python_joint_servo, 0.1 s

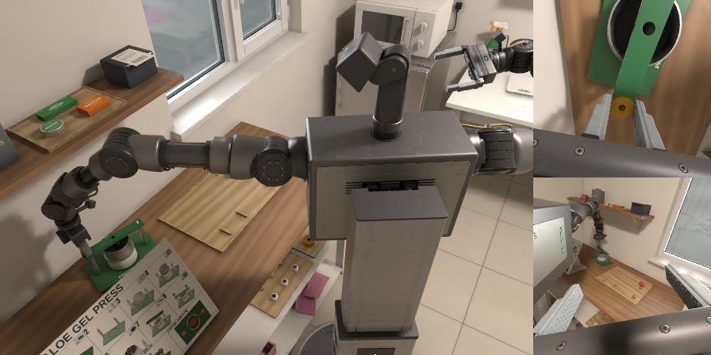R joints 48 66 -7 126 -47 49 -107, 374 -234 556, -4 99 -15, 92 10 38, 110. L joints -13 100 -75 52 -2 48 -132, 100 889 144, 0 0 -100, -68 -74 0, 29. Torso joints 847. Base. Camera -723 218 1156, 74 6 -66, 2 -100 -7
right.servo_j([0.845, 1.154, -0.116, 2.198, -0.821, 0.860, -1.866])
right.gripper.move(0.110)
left.servo_j([-0.227, 1.748, -1.311, 0.907, -0.041, 0.835, -2.301])
left.gripper.move(0.029)
torso.move(0.847)
base.move(0.000, 0.000, 0.000)

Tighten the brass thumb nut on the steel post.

right.servo_j([0.842, 1.155, -0.114, 2.198, -0.820, 0.862, -1.866])
left.servo_j([-0.232, 1.750, -1.323, 0.912, -0.016, 0.833, -2.333])
left.gripper.move(0.020)
